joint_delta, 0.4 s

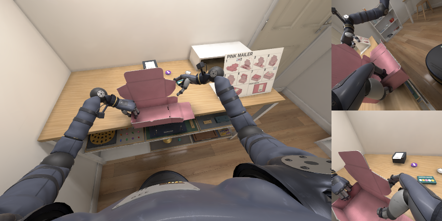R joints 31 31 -16 91 75 -71 22, 576 -153 960, -20 72 -67, 97 22 -5, 64, tips 15 8 124, 24 86 125, 7 87 125, -10 40 66, -21 39 60. L joints 35 26 -32 83 77 -85 -67, 513 116 842, 1 -9 -100, 9 99 -9, 3, tips 17 -36 125, 26 -55 125, 9 -54 123, -10 -43 58, -21 -40 53. Torso joints 711. Base. Head -10 55. Camera 117 -14 1413, 57 -10 -81, -18 -98 0

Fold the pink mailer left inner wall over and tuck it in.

R481512508529502499515499t500499500i500500500r500500500l500500500 L493494493474497505481497t502473488i495512496m496508497r499499498l500498498 T499 B500500500
